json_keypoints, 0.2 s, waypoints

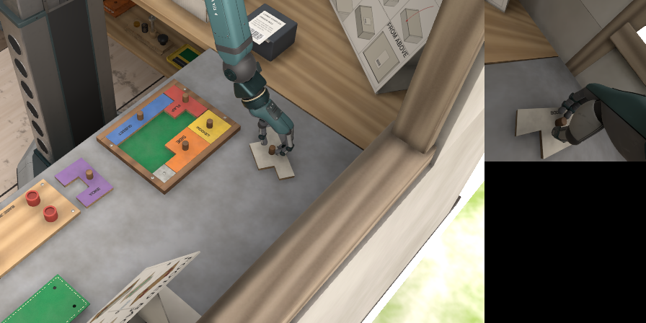R 640 127 33, 0 -8 -100, 95 30 -2, 26, tips 15 26 124, 24 67 126, 6 68 126. Base. Camera 1255 -688 1311, -39 45 -80, 69 72 7
{"arm": {"points": [639.8, 136.9, 152.5, 617.8, 120.1, 33.5, 661.8, 133.9, 32.3], "thumb": [15.2, 26.3, 124.5], "index": [23.9, 67.2, 125.5], "middle": [6.2, 67.6, 125.6]}, "base": [0.0, 0.0, 0.000]}

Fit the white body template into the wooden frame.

{"arm": {"points": [640.5, 134.9, 152.5, 618.4, 119.3, 33.3, 662.7, 132.8, 32.3], "thumb": [15.3, 26.3, 124.5], "middle": [6.3, 67.5, 125.7]}, "base": [0.1, 0.0, 0.000]}
